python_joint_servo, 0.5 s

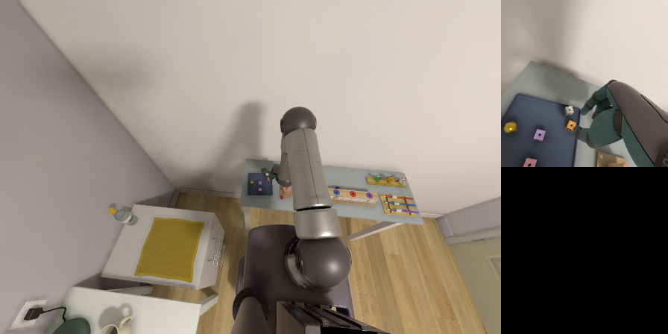R joints -9 78 -4 102 -7 -40 30, 527 83 68, 4 26 -97, 99 -15 0, 10, tips 15 28 125, 15 64 125, 7 43 74, -10 40 66, -21 39 59. Torso joints 886. Base. Head 5 59. Camera 12 161 996, 52 5 -85, 9 -100 0
arm.servo_j([-0.161, 1.359, -0.068, 1.779, -0.114, -0.690, 0.525])
arm.gripper.move(0.010)
arm.move_thumb(0.015, 0.028, 0.125)
arm.move_index(0.015, 0.064, 0.125)
arm.move_middle(0.007, 0.043, 0.074)
arm.move_ring(-0.010, 0.040, 0.066)
arm.move_little(-0.021, 0.039, 0.059)
torso.move(0.886)
base.move(0.000, 0.000, 0.000)
head.move(0.089, 1.022)

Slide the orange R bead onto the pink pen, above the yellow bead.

arm.servo_j([-0.175, 1.410, -0.065, 1.736, -0.067, -0.700, 0.522])
arm.move_index(0.015, 0.065, 0.125)
arm.move_middle(0.006, 0.043, 0.074)
arm.move_ring(-0.010, 0.040, 0.065)
